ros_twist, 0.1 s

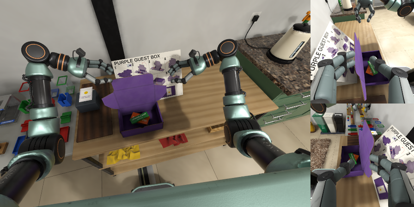R 577 -156 1106, 7 85 -52, 99 -1 12, 32, tips 0 -25 146, 12 24 147, -12 24 147. L 576 128 1144, 6 -84 -53, -99 0 -12, 32, tips 0 25 145, 12 -24 146, -12 -24 146. Base. Head -7 54. Camera 125 -20 1532, 58 -7 -81, -12 -99 -1

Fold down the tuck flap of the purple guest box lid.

right_twist: {linear: {x: 0.015, y: 0.015, z: -0.006}, angular: {x: 0.00, y: 0.00, z: 0.00}}
right_gripper: {position: 0.032}
right_thumb: {thumb_x: 0.000, thumb_y: 0.000, thumb_z: 0.000}
right_index: {index_x: 0.000, index_y: 0.000, index_z: 0.000}
right_middle: {middle_x: 0.000, middle_y: 0.000, middle_z: 0.000}
left_twist: {linear: {x: 0.016, y: 0.015, z: -0.010}, angular: {x: 0.00, y: 0.00, z: 0.00}}
left_gripper: {position: 0.032}
left_thumb: {thumb_x: 0.000, thumb_y: 0.000, thumb_z: 0.000}
left_index: {index_x: 0.000, index_y: 0.000, index_z: 0.000}
left_middle: {middle_x: 0.000, middle_y: 0.000, middle_z: 0.000}
cmd_vel: {linear: {x: 0.107, y: -0.079}, angular: {z: 0.33}}
head: {pan: 0.00, tilt: 0.00}
